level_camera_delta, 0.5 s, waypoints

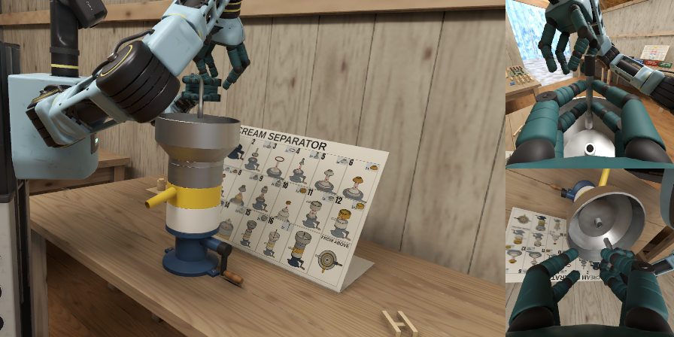R -71 -1 857, -4 91 42, -94 -18 30, 30, tips 19 -23 131, 19 23 131, -19 23 131, -19 -23 131. L -119 32 917, 12 1 -99, -99 0 -12, 4, tips 19 9 131, 19 -10 131, -19 -11 130, -19 9 130. Base. Camera 473, 2 22 97, 100 -9 0

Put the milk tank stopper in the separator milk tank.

R452442564521454477499t500501500i500501500m500499500 L500516498499500500496t500489495i500520490m500518491r500483491 B500500500
